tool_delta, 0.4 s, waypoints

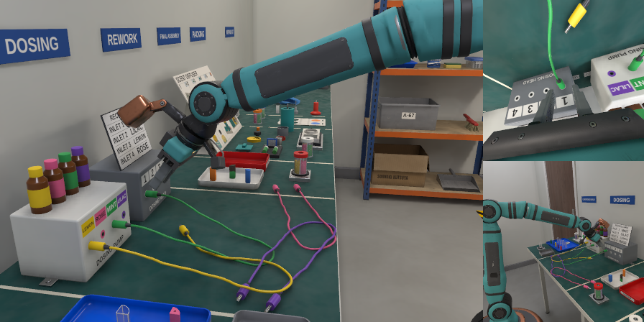R -183 324 868, -57 80 16, -28 -1 -96, 34. Camera 422, 0 31 95, 100 1 0

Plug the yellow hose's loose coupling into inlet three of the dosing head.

R542543456534499545500
